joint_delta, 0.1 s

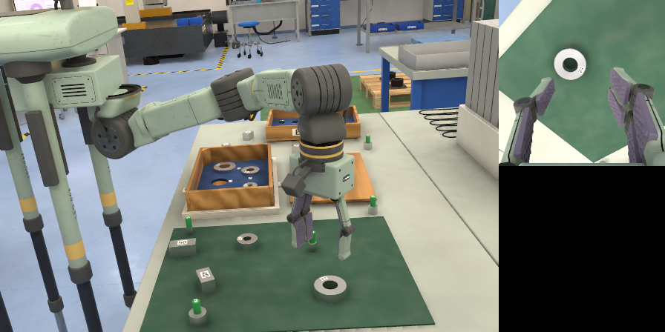R joints 20 108 90 51 75 101 58, 670 -477 940, -1 0 -100, -76 64 1, 66. Torso joints 577. Base. Camera 604 -1160 1357, -5 92 -38, 100 3 -8

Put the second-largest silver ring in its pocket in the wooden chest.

R535482516450518483521500 B500500500
